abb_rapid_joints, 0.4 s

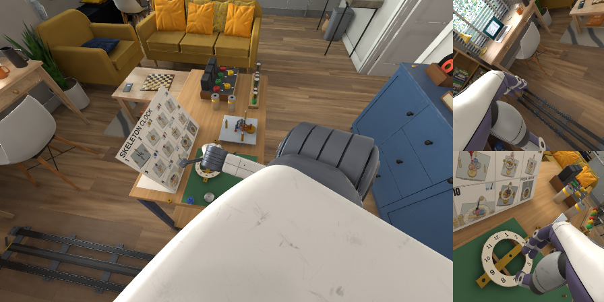R joints -15 27 -10 122 -10 -81 61, 401 -324 111, 1 -2 -100, 78 -63 2, 28, tips 15 25 124, 23 68 125, 6 69 125, -10 40 66, -22 39 59. L joints 95 43 -68 113 68 -98 64, 539 151 522, 0 0 -100, -100 0 0, 96, tips 15 12 123, 21 -106 124, 4 -106 125, -13 -107 122, -28 -104 102. Torso joints 866. Base. Head -52 55. Camera 95 -57 767, 36 -45 -82, -78 -62 0
T_ROB_R: MoveAbsJ [-15.1,27.4,-9.7,121.7,-9.8,-81.0,60.8], vmax, fine, tool0;
T_ROB_R: g_MoveTo 28.2;
T_ROB_R: Set_thumb [15.1,25.2,124.5];
T_ROB_R: Set_index [23.3,68.2,125.1];
T_ROB_R: Set_middle [6.4,68.6,125.1];
T_ROB_R: Set_ring [-9.8,39.9,65.9];
T_ROB_R: Set_little [-21.6,39.1,59.1];
T_ROB_L: MoveAbsJ [94.6,42.9,-68.1,112.7,68.1,-97.5,63.8], vmax, fine, tool0;
T_ROB_L: g_MoveTo 96.0;
T_ROB_L: Set_thumb [15.1,12.0,123.1];
T_ROB_L: Set_index [21.1,-105.6,124.2];
T_ROB_L: Set_middle [4.0,-106.2,125.3];
T_ROB_L: Set_ring [-12.5,-106.9,121.5];
T_ROB_L: Set_little [-28.1,-104.4,102.2];
Set_torso [866.3];
Set_base [0.0,0.0,0.0];
Set_head [-51.6,54.9];

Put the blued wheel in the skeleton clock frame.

T_ROB_R: MoveAbsJ [-13.9,19.0,-22.7,123.7,-21.4,-85.2,61.1], vmax, fine, tool0;
T_ROB_R: g_MoveTo 28.3;
T_ROB_R: Set_thumb [15.1,25.3,124.5];
T_ROB_R: Set_middle [6.4,68.9,125.2];
T_ROB_R: Set_ring [-9.9,39.8,65.8];
T_ROB_R: Set_little [-21.4,39.1,59.1];
